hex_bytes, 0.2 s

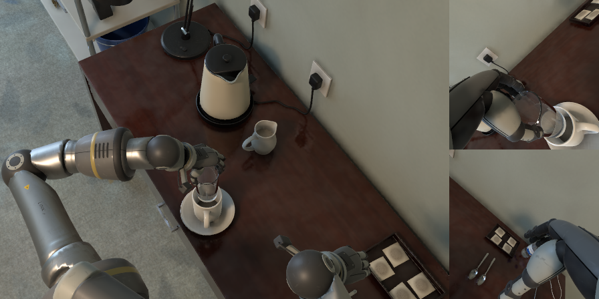R 217 968 320, 0 100 0, 85 0 53, 81, tips 13 -10 103, 18 89 104, 3 90 105, -11 90 102, -24 88 86. L -28 1147 619, 1 100 -1, -85 0 -53, 53, tips 13 -7 105, 18 -72 105, 4 -74 106, -10 -69 102, -24 -68 91. Camera 1369, 1 86 52, 100 -1 0

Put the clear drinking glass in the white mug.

8008008008008008000008008008008008008008008008008008008008008008007FF7FD8ED81382F8008617FA8238078007EC801800800800800800800800800800
